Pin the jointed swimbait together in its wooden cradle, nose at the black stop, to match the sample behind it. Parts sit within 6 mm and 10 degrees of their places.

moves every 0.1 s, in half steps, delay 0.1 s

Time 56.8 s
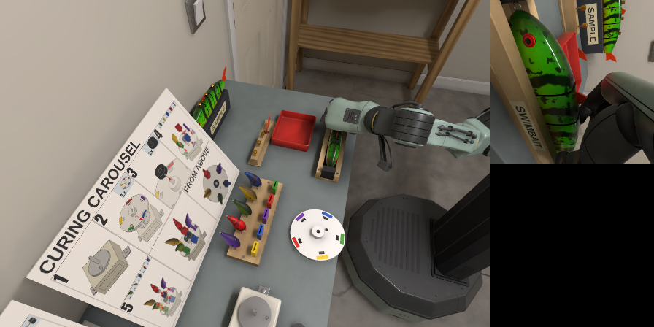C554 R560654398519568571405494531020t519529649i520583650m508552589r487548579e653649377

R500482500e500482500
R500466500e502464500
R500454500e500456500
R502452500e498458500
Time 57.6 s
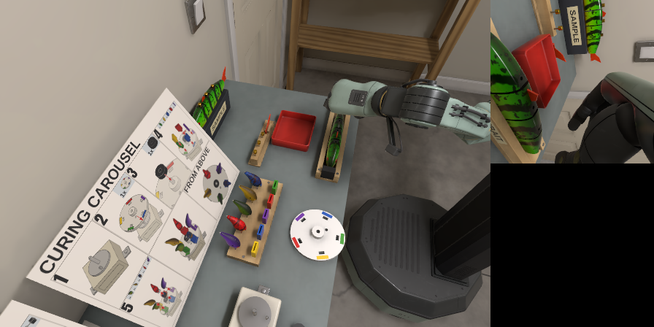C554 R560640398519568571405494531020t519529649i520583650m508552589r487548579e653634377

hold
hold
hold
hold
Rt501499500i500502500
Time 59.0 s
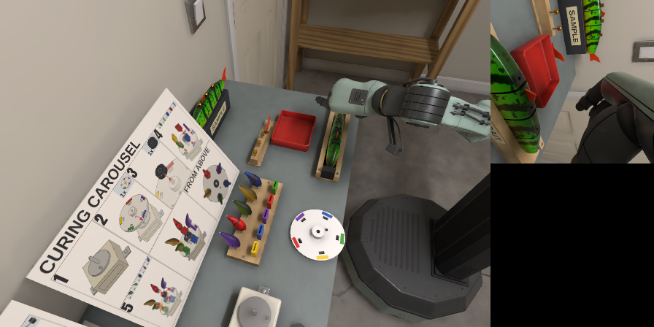C554 R560640398519568571405494531082t520488647i520625648m507552589r487548579e653634377

R449506479481496504500t499512502i499493502
R427508470474496505500t499513501i499491501
R413510465472496506500t500512500i500490500
R408510464470496508500t500510500i500490500
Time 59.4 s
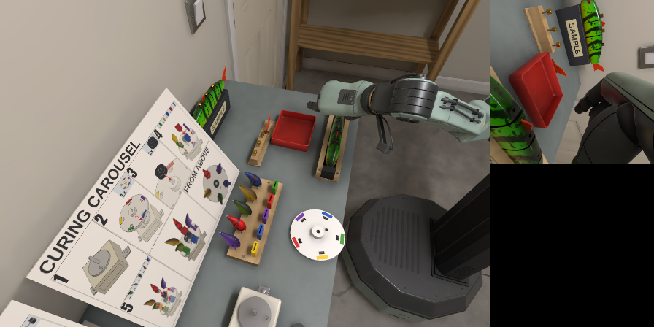C554 R550641394516577562405496529067t519499649i519618650m507552589r487548579e645633374

R406512463465496509500t500509499i500491500
R406512463463498510500t500509494i500490500
R408512464463498510500t501511486i500490493
R411512467463498510500t502510483i501490488
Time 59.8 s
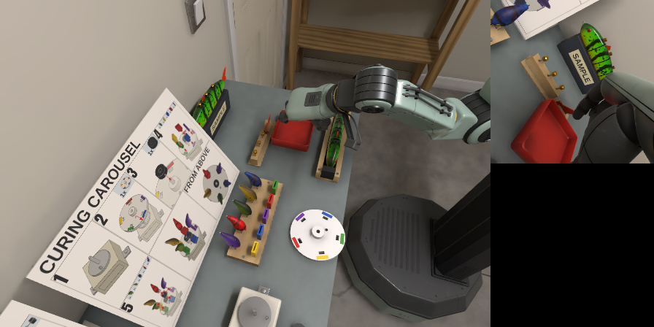C554 R526645384509592539404498529044t520514645i519603650m507552589r487548579e625629372

R415512469463500510500i502491484
R422512473465502509500t501505493i502491487
R429512477467502509500t501507497i502491493
R440510483472502508500t500509499i501491498
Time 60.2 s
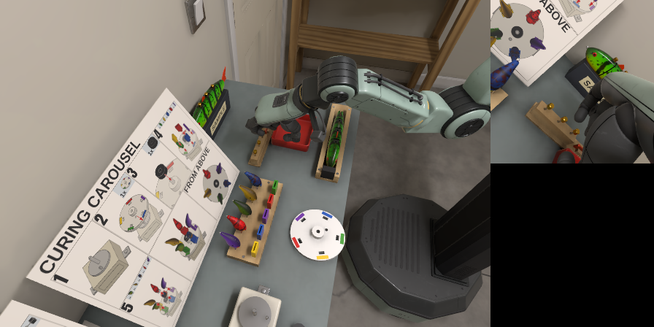C554 R507648377504599514405500530027t522524629i522588631m507552589r487548579e613624373

R454508486476502507500t500508500i501490500
R475504493486502507500i501495500
Rt500500499i500496500
Rt500499500i500498500
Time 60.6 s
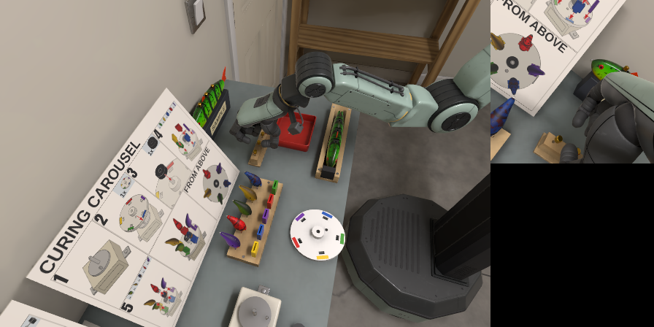C554 R499649374500600500405500531013t522533629i523579631m507552589r487548579e610622375

R500500500500500500500t500501500
Rt500503500
Rt500501499i500498499
R500504500t500501500i500499500
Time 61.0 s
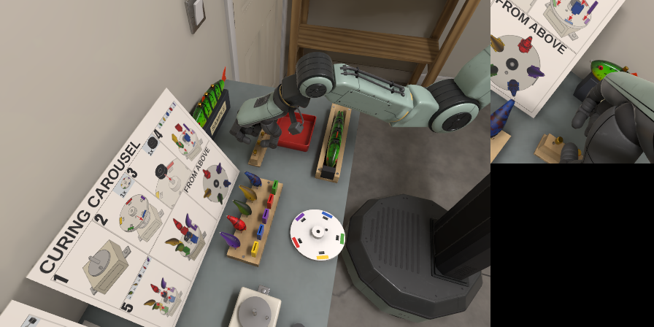C554 R499649374500600500405500531012t522534629i523578631m507552589r487548579e609622375

R499518496i500499500
R497532493t501503499i501497499m501500499r500500499
R497536495t500501500i500500499m500500501r500500501
R498530498t500501500i500501500r500500501
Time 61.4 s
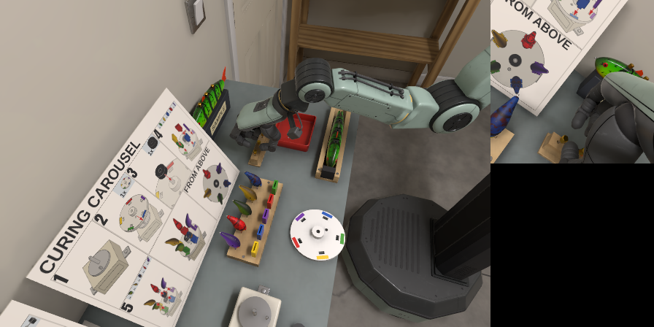C554 R498654373500600500405500531009t522536628i524575630m508552589r487548579e610623374

R500518498
hold
hold
hold
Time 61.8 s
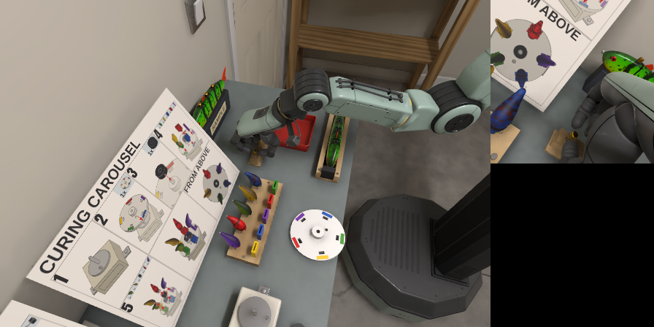C554 R498658373500600500405500531009t522536628i524577630m507552590r487548580e611623374

Rt500501500i500498500
Rt500504500i500495500
hold
Rt500503500i501495500
Ri501495500
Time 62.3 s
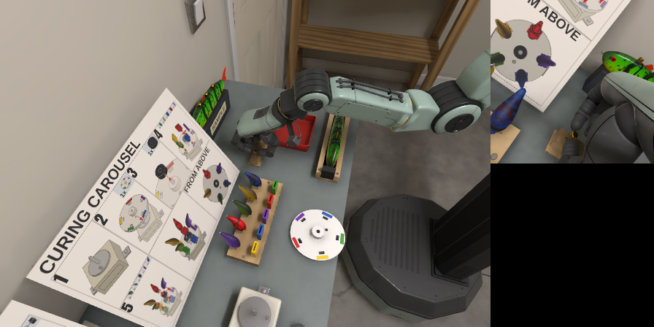C554 R498658373500600500405500531004t522540628i524573631m507552590r487548580e611623374

Rt500501500i501495500
Rt500503500i500495500
Rt500504500i500495500
Rt500500499i500499499m500501499r500500499
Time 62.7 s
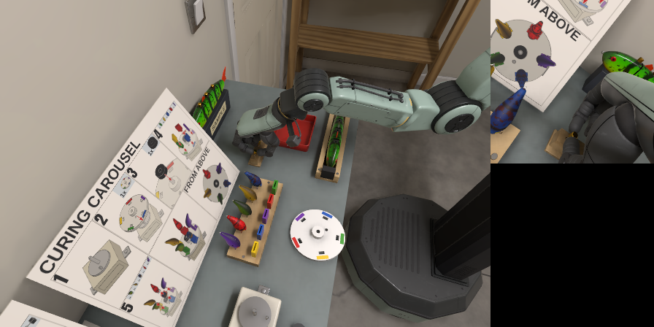C554 R498658373500600500405500531000t522541629i525568631m507552590r487548580e611623374

Rt500501499i500498498m500500497r500500497
R500496500m501500496r500500496
R500472502t500503499i500497499m500500496r500500496
R500446502m500500496
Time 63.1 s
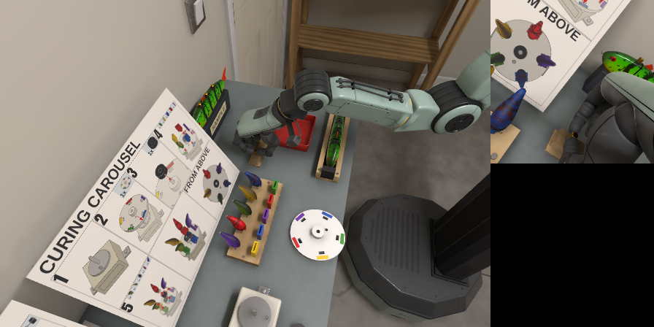C554 R498657373500600500405500531000t522541629i525567630m508552587r487548577e611623374

R510428502r500501498
R526424504m500500498r500501498
R558442504
R589468505
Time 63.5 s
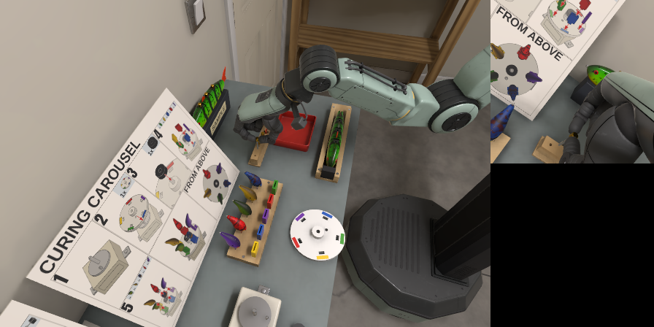C554 R502641373499600500405499531000t522541628i525567631m508552583r487549574e611623374

R605486506502500500500
R609496507
R609502505
R609504505500500500500
